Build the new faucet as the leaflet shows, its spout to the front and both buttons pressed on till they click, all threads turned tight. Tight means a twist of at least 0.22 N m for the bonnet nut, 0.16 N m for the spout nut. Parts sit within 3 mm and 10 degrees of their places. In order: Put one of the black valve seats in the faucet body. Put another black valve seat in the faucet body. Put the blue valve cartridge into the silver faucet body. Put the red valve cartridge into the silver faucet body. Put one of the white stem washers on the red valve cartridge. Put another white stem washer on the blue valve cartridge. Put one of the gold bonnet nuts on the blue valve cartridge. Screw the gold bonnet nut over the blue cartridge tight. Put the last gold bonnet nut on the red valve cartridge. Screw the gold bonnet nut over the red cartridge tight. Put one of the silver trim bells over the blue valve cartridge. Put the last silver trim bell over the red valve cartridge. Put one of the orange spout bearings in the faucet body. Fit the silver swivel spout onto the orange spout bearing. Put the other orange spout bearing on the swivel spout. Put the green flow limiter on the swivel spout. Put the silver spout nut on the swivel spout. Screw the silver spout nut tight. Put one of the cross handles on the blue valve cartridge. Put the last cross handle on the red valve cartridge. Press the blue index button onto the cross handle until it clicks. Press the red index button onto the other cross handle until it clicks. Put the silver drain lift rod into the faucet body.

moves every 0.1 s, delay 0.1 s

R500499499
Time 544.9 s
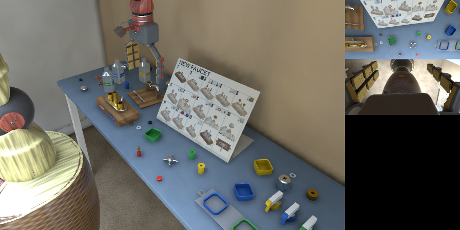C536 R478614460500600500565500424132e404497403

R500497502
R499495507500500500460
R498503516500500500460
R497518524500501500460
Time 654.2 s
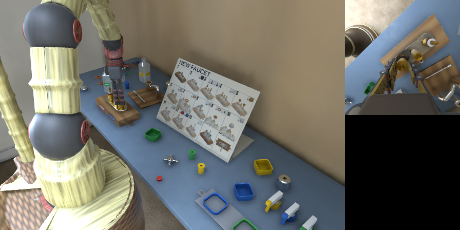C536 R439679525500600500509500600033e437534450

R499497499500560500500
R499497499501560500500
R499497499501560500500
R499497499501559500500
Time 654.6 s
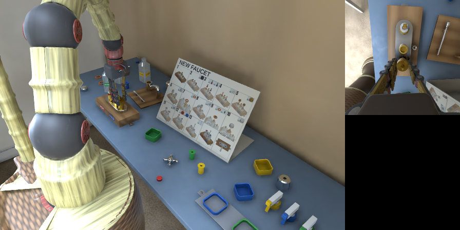C536 R439679525500600500580500561032e437534450

R499497499501559500500
R499497499500560500500
R499497499500560500500
R499497499500560500500
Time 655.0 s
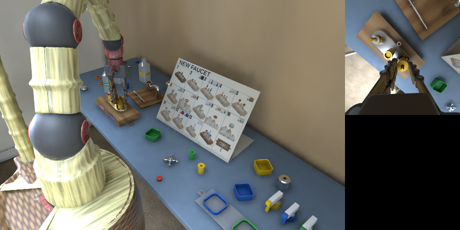C536 R439679525500600500599500483032e437534450

R499497499500560500500
R499497499500560500500
R499497499500559500500
R499497499500559500500
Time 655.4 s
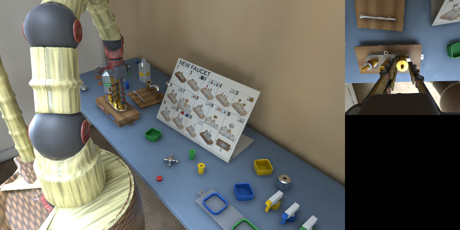C536 R439679525500600500554500416032e437535450

R499497499500560500500
R499497499500560500500
R499497499500560500500
R499497499500560500500
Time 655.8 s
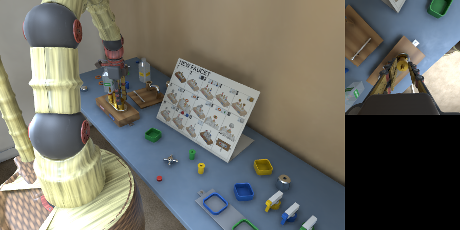C536 R439679525499600500476500403032e437534450

R499497499500560500500
R499497499500560500500
R499497499500556500510
R499496499500537500506
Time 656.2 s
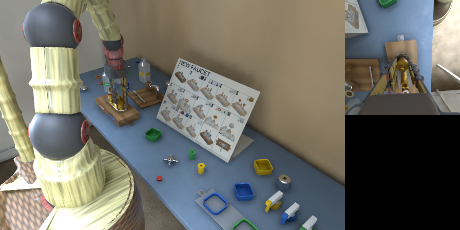C536 R439679525500600500412500452033e437534450

hold
hold
R500498498
hold
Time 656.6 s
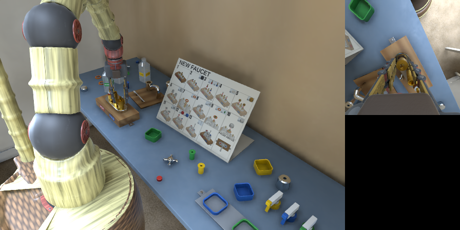C536 R439678525500600500402500482043e437534449

R501499498500497500500
R500498499500478500500
R500498499500457500500
R500498499500445500500
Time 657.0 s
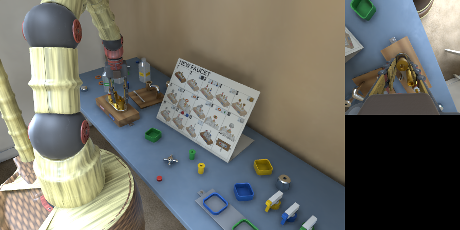C536 R439679525500600500404500472039e437534450

R500498498500442500500
R500498498500442500500
R500498498500442500500
R500498499500442500500
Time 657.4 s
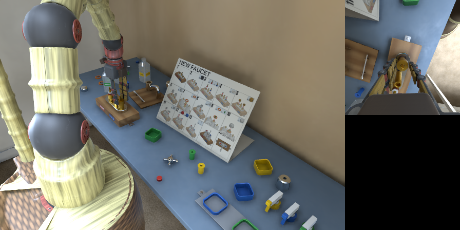C536 R439679525500600500452500413039e437534450

R500498499500442500500
R500498499500442500500
R500498498500442500500
R499498498500442500500
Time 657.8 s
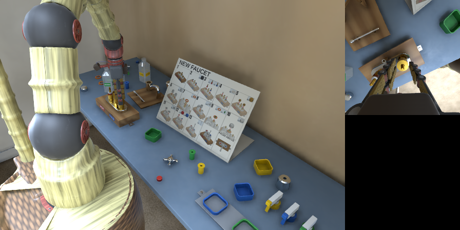C536 R439679525500600500529500404039e437534450

R500498498500442500500
R500498499500442500500
R500498499500442500500
R500498499500442500500
